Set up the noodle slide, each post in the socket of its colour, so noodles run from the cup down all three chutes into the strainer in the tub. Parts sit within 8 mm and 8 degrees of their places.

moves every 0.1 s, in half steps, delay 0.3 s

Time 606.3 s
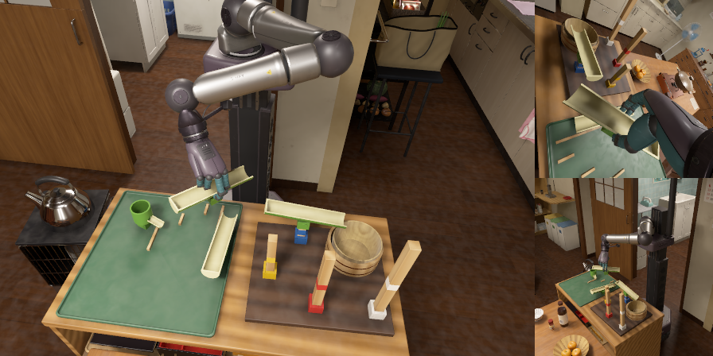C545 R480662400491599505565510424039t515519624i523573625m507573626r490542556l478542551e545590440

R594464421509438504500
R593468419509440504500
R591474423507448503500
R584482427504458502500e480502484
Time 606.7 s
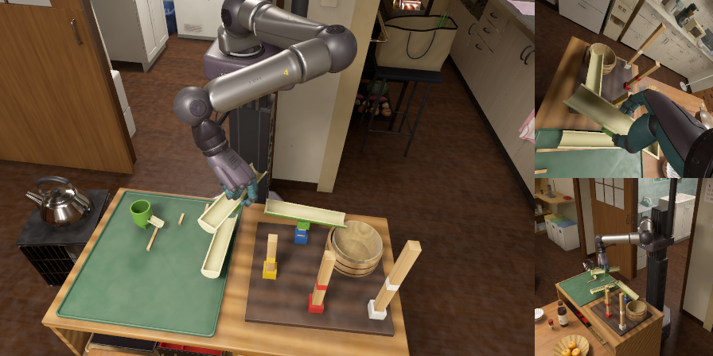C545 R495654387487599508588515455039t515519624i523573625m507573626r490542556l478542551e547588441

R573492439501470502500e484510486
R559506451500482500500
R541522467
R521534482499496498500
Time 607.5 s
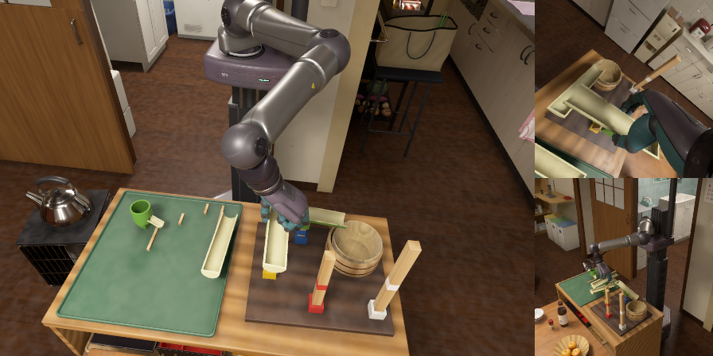C545 R518653366482598507598519493039t515519624i523573625m507573626r490542556l478542551e542589437

hold
hold
hold
R498502504
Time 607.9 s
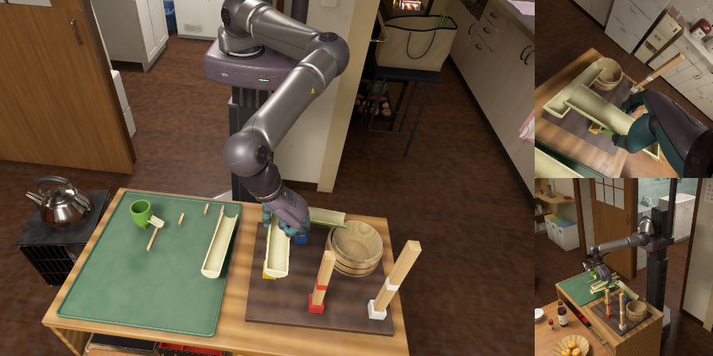C545 R519656366482598507598519494039t515519624i523573625m507573626r490542556l478542551e542591437

R499506506499500498500
R498510508
R498510508498498497500
R497510507
R495508508
R494504509500500500500
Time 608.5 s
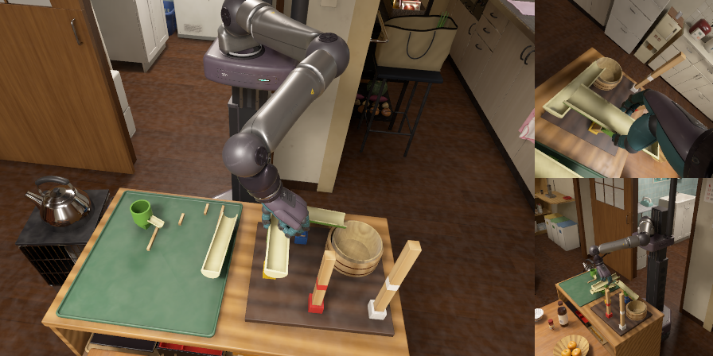C545 R519657366482598506598518493039t515519624i523573625m507573626r490542556l478542551e542591437

R492500510
R491496513498500497500
R488496515494500494500
R486498516485500488500
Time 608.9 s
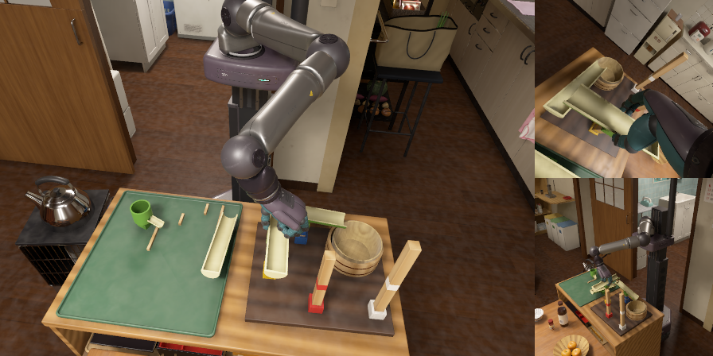C545 R518658367483598506598517494039t515519624i523573625m507573626r490542556l478542551e543592437

R485500517480500484500
R486504516475500480500
R488508515475500480500
R491510513480500484500e505502504
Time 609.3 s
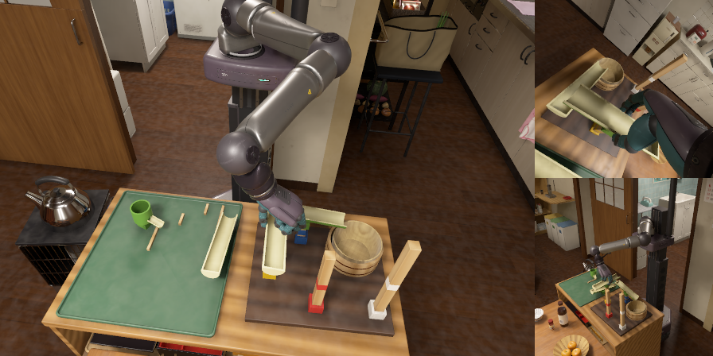C545 R517658369486599503599514494039t515519624i523573625m507573626r490542556l478542551e544591438

R495512508487500487500e499510498
R498512504493500493500
R498514501
R498512501
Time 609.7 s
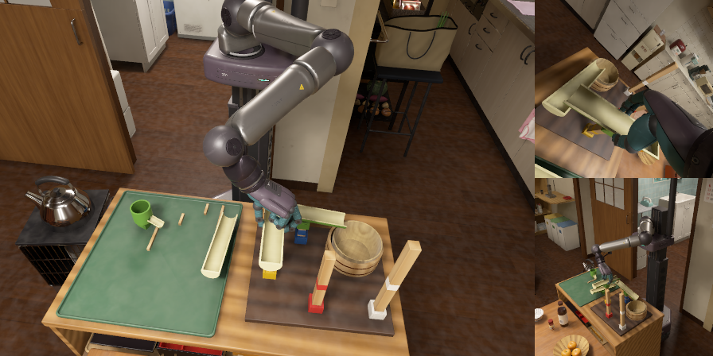C545 R516660370497599489600502492039t515519624i523573625m507573626r490542556l478542551e545590439

R498512501
R499512503
hold
R499504503
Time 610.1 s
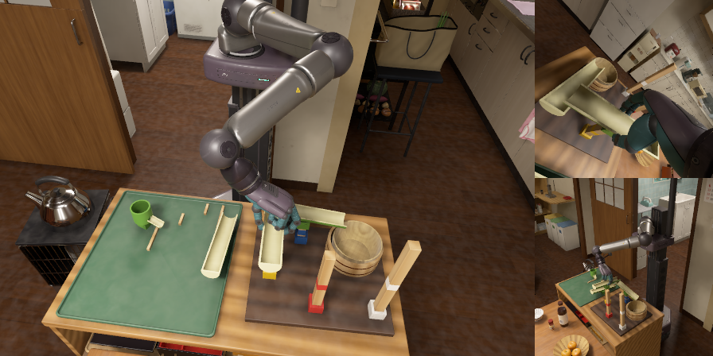C545 R516662370500599486600499492039t515519624i523573625m507573626r490542556l478542551e545591439

hold
hold
Rt501516497i499492499m499491498
Rt501500500i500499500m500499500
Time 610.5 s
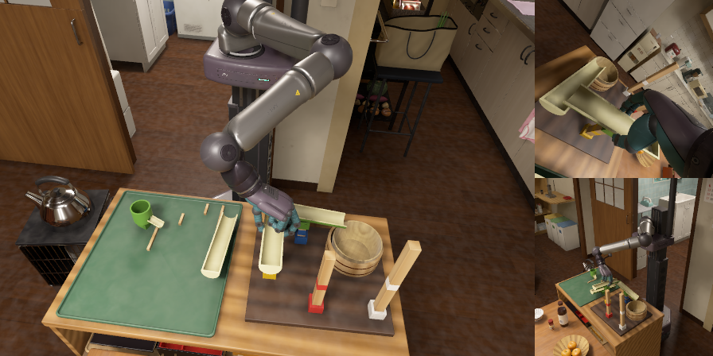C545 R516664370500599486600499492039t515519624i523573625m507573626r490542556l478542551e545592439

Rt500498500i500502500m500502500
Rt500496500i500504500m500504500
R498500501499500498500t500492500i500511500m500511500r500499502l500499501
Rt500490500i500512500m500512500r500499506l501497503
Rt500493500i500508500m500509499r500499505l500498505
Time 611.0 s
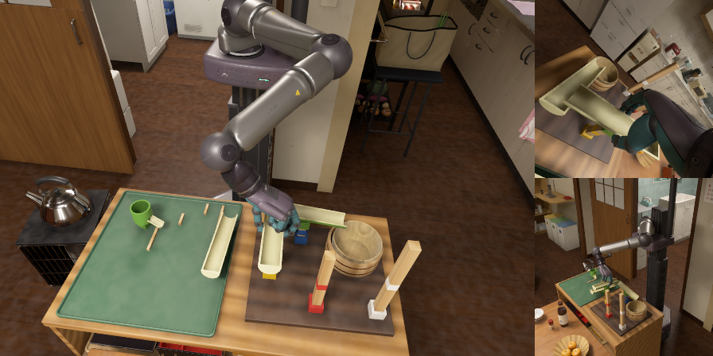C545 R516664370500599486600499492042t515516624i523574626m506574626r490542556l478542551e545592439

Rt500498500m500503499
Rr500500502l500500502
Rr500500502l501500502
R498486504498502501500r500500502
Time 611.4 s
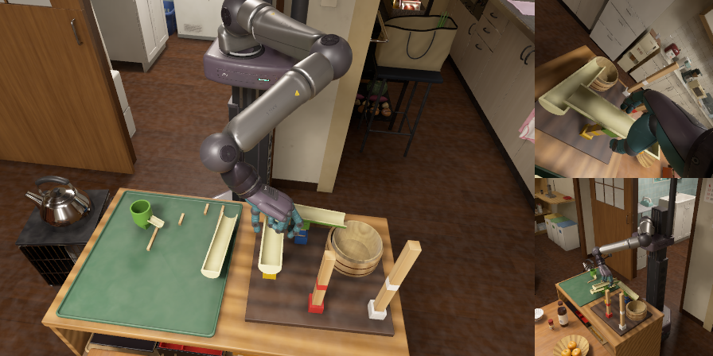C545 R516664370501599486600498492063t515507624i524586626m506586626r490541561l479539554e544592439

R498466504498504501500r500500502
R494450509496514500500r500500502l500500502
R487442513492530498500r500500502
R476452522488548496500l500500502e537466536
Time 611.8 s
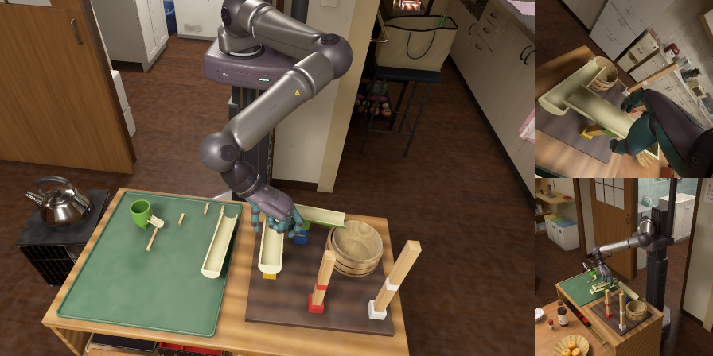C545 R516663370501599486600498492063t515508624i523586626m506586625r490541563l479539557e545592439

R469468529488562493500r500500501
R462488534489572490500
R459500533490578488500
R459508533492582484500e533480541
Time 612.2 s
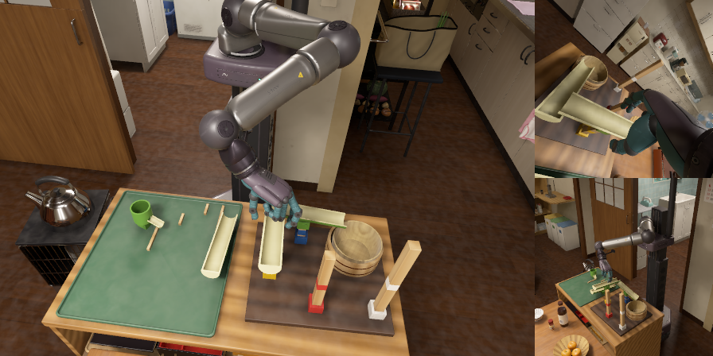C545 R514655372499598481596496474063t515508624i523586626m506586625r490541565l479539559e548586442

R461512532492582479500e533484541
R460518530492582477500e527486535
R459520529491582475500e523486533
R460524526492582472500e518484529
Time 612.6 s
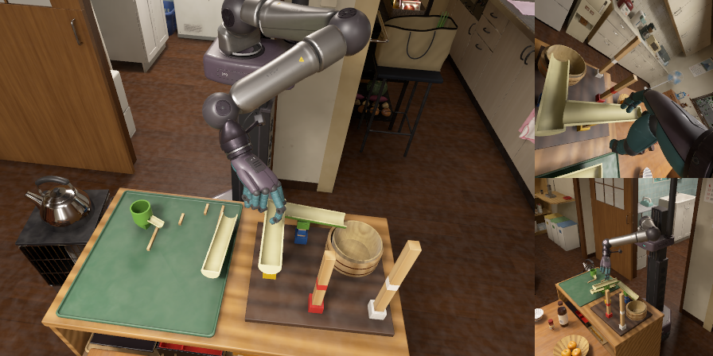C545 R507655377497597477575487435063t515508624i523586626m506586625r490541566l479539560e554581449

R461526525493580471500e516484525
R463528524497580469500e511482521
R464528521498578468500e509480518
R464530521498578468500e504478514
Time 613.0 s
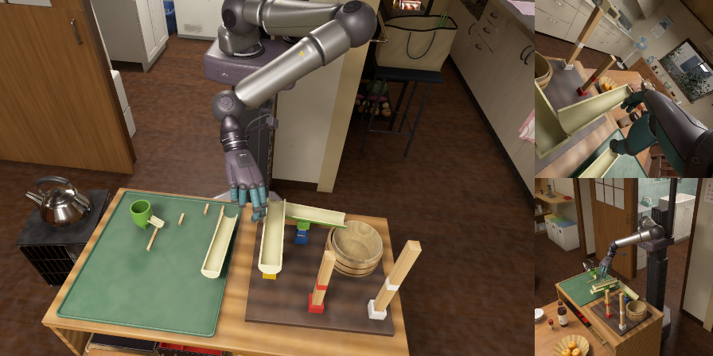C545 R501658380500596473534474410063t515508624i523586626m506586625r490541566l479539560e558579454

R464532518500578467500e502474511
R466534517501580468500
R468536516504580469500
R469536515505580471500
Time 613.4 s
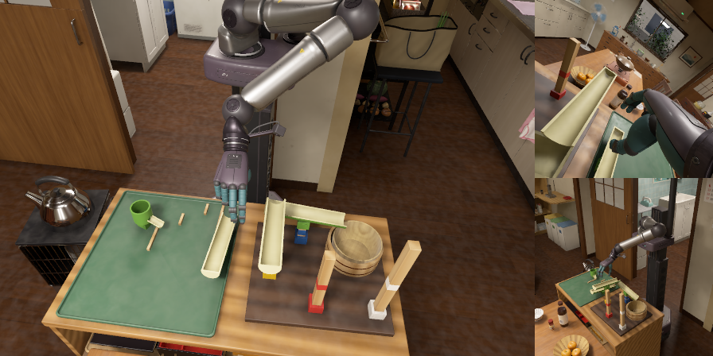C545 R495663383505595470486471405063t515508624i523586626m506586625r490541566l479539560e560576457

R468536513506580472500
R470536512508582476500
R471538511512582478500
R476538511515582483500
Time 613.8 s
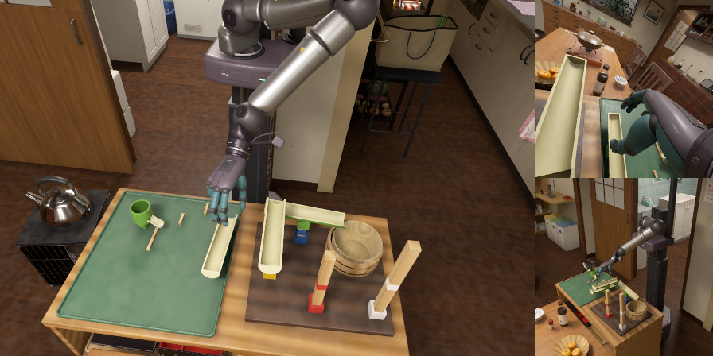C545 R490669386509595469440480422063t515508624i523586626m506586625r490541566l479539560e558570457

R477540508517582486500
R478542507520582490500e477510467
R478544507521578492500e470522457
R483550506520568494500e471536455
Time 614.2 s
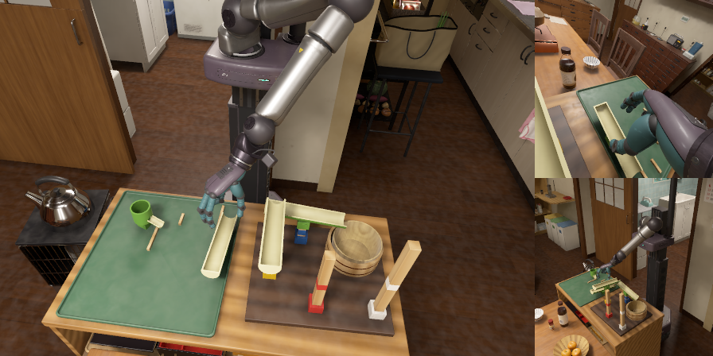C545 R486676387506596471410493458063t515508624i523586626m506586625r490541566l479539560e553565454

R486556504518556498500e474550455
R490558504516540499500e480556461
R493554504510524501500e486552471
R496542505504512500500e494540483
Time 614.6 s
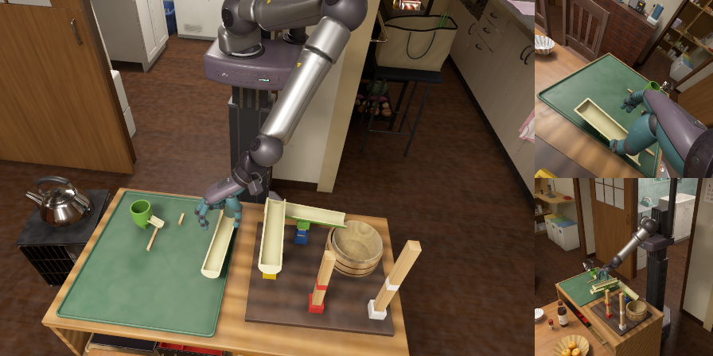C545 R482684388500598480400500500063t515508624i523586626m506586625r490541566l479539560e549568448

R498524504
hold
hold
hold
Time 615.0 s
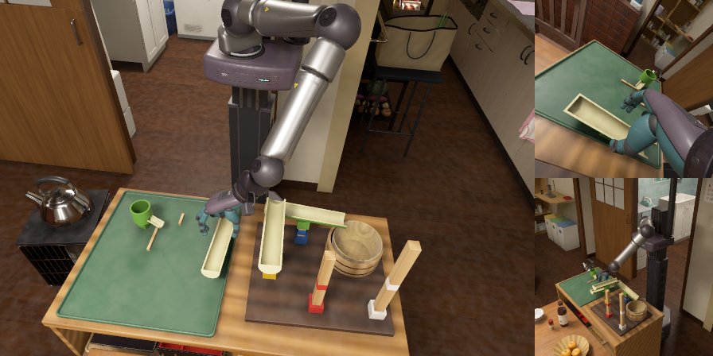C545 R482693388498599486401500514063t515508624i523586626m506586625r490541566l479539560e547577443

R497510502
R495522503500498500500
R495532503
R497536502
R498532501
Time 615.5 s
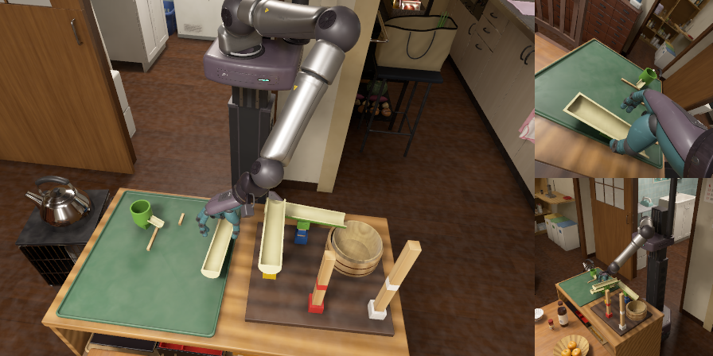C545 R481694388498599486401500515063t515508624i523586626m506586625r490541566l479539560e546578442

R498526501
R498514501
hold
hold
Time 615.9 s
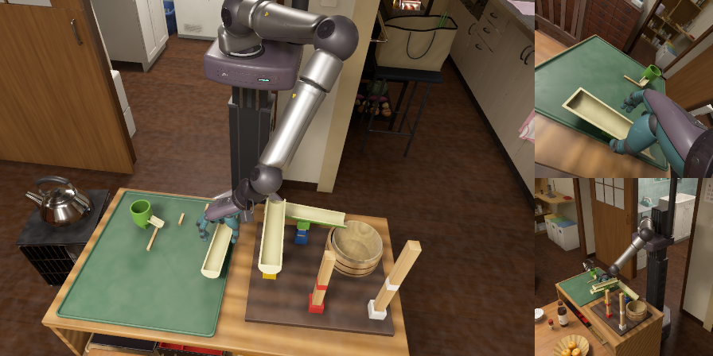C545 R481700388498599486401500514063t515508624i523586626m506586625r490541566l479539560e546583441

hold
Rt500505500i500496500m500495500
hold
Rt500505500i500496500m500495500
Rt500504500i500495500m500495500
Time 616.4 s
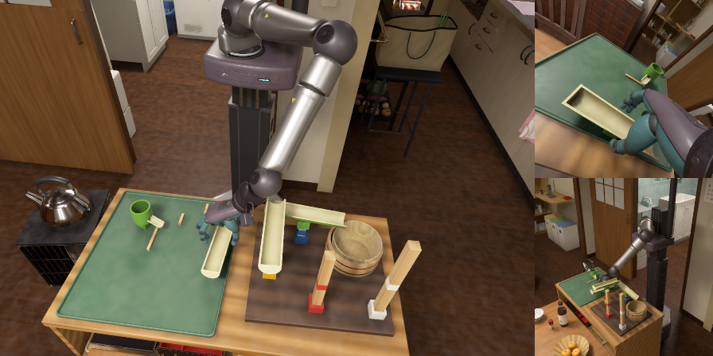C545 R481702388498599486401500514063t515508624i523586626m506586625r490541566l479539560e546585441

Rt500504500m500495500
Rt500504500i500495500m500495500
Rt500504500i500495500m500495500
Rt500504500i500495500m500495500
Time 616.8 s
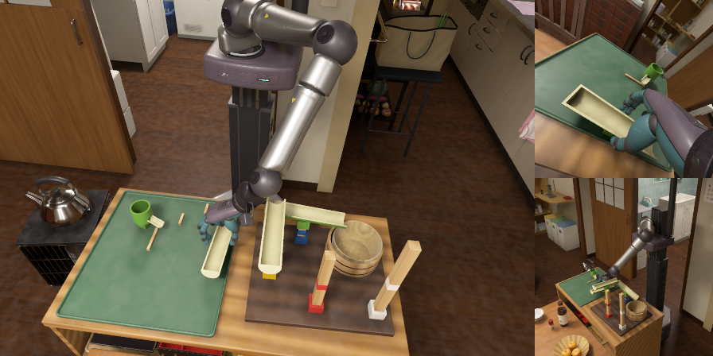C545 R481702388498599486401500514052t515513624i523581626m506580625r490541566l479539560e546585441

Rt500499500i500494500m500501500
Ri500494500m500501500
Rt500507499i500497499m500497499
Rt501522496i499493498m500490498r500500498l500500498
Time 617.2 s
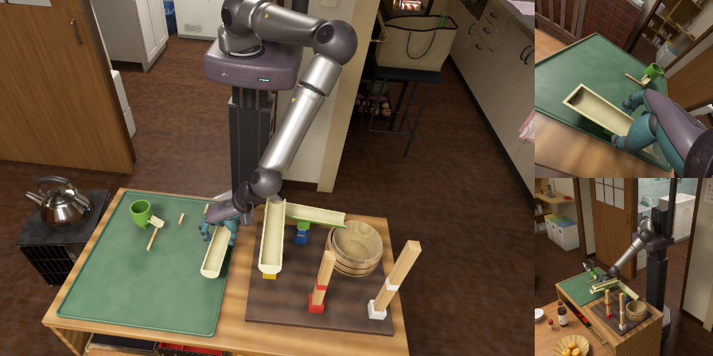C545 R481702388498599486401500514043t515516625i523575626m506575625r490541566l479539560e546585441

Rt503533492i499488497m499485496r500500497l501500497
Rt503532491i498485496m499485495
R499496503t503531491i498483496m499484495r500500497l501501497
R499478503r500500497
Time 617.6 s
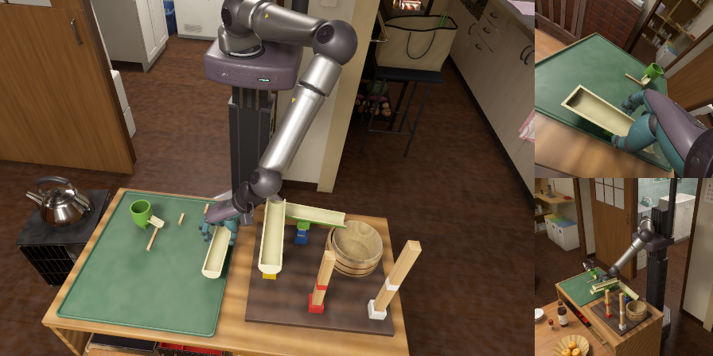C545 R481702388498599486401500514041t515517624i524573625m506574625r490541565l479539559e546585441

R499454503500498500500m500484495l500500498
R498422501500492500500r500500497l500500498
R500396500499484498500
R502376499499468498500r500501497l500501498
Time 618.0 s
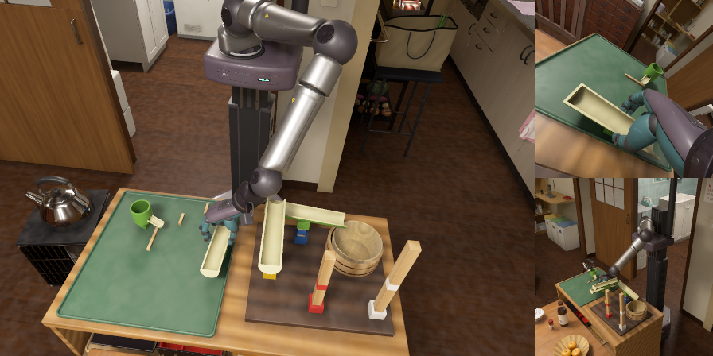C545 R481701388498599486401500514038t516520624i523573625m506573625r490541561l479540555e546584441

R506364494500456500500
R516364488500444500500
R528370477500438500500t502531491r499501498l500501499
R542380466501436502500
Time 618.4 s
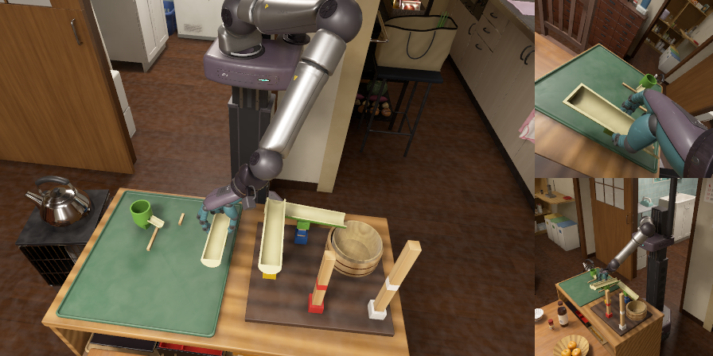C545 R481686388500599486400501506038t516519624i523573625m506573625r490541559l479540553e546571445

R556390454500434504500
R567402445503434508500
R577412442503434512500
R586420438502436515500
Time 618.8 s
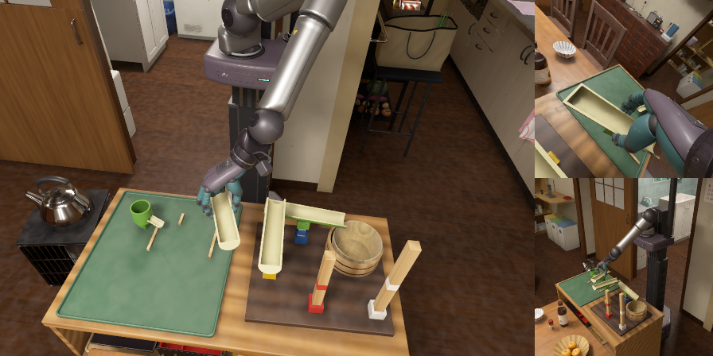C545 R486664384504599487404500472038t516519624i523573625m506573625r490542556l478541552e543550453

R593428438499436517500
R597434440497436518500
R604442443496436517500
R606448444496436517500
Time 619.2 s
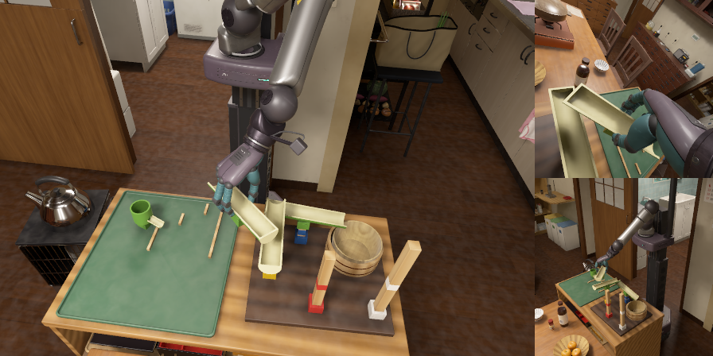C545 R498649375503599490421496438038t516519624i523573625m506573625r490542556l478541551e540539460

R610454446494436516500
R611460448494438516500
R612466452493442512500
R607474455494452509500
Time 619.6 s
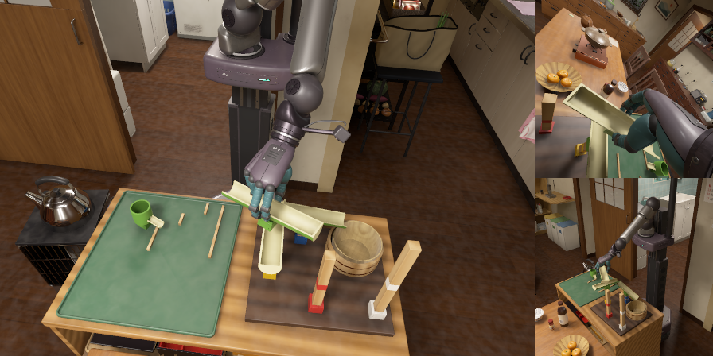C545 R515639364496599489450488414038t516519624i523573625m506573625r490542556l478541551e539536464

R598482461496464505500
R582498469497478502500e497518476
R563512476500488500500e503524475
R538526485499494498500
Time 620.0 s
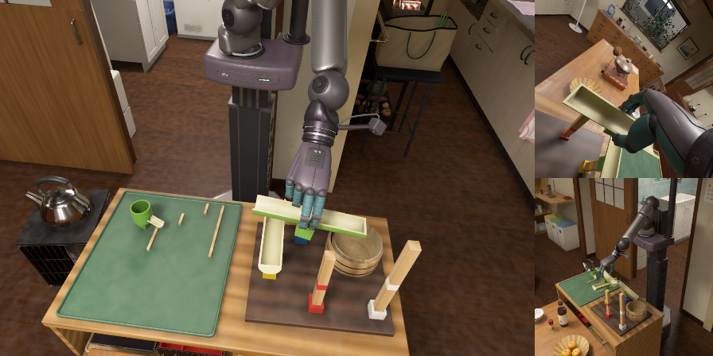C545 R534633355493598484483483403038t516519624i523573625m506573625r490542556l478541551e537535463

R519532493
R506526498
R501514502
hold
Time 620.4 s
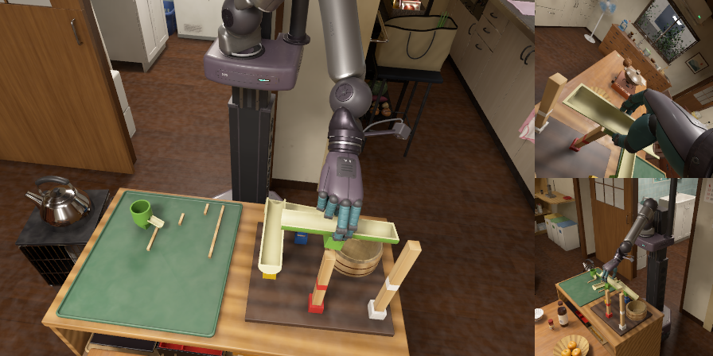C545 R546634350493598482493482402038t516519624i523573625m506573625r490542556l478541551e537538459

hold
hold
hold
R497502502
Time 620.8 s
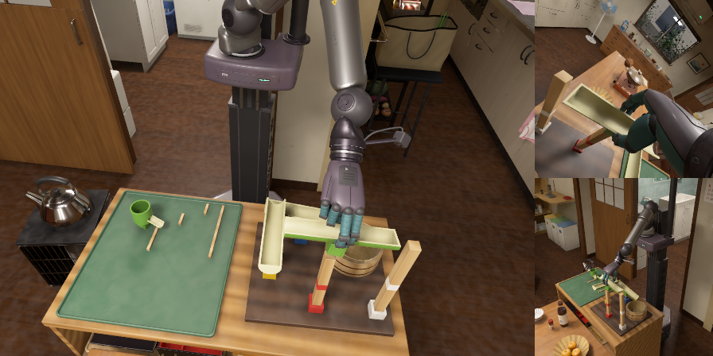C545 R547638350494598482493482402038t516519624i523573625m506573625r490542556l478541551e539541458

R495508503498500501500
R494510502497500502500
R496512500
R496510500
R494506499
R492502498
